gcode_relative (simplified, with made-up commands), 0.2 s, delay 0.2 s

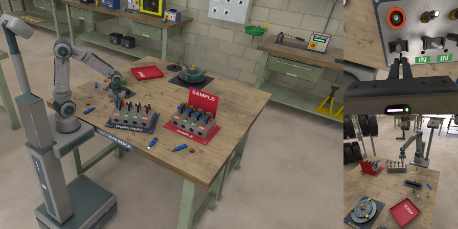R 325 -210 1093, -1 0 -100, 40 -92 0, 7. Base. Camera -781 -1297 2050, 72 42 -55, 54 -84 6

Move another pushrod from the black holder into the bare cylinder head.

G91 G1 X0.0 Y0.0 Z0.0 A0.0 B0.0 C0.0 S22.6
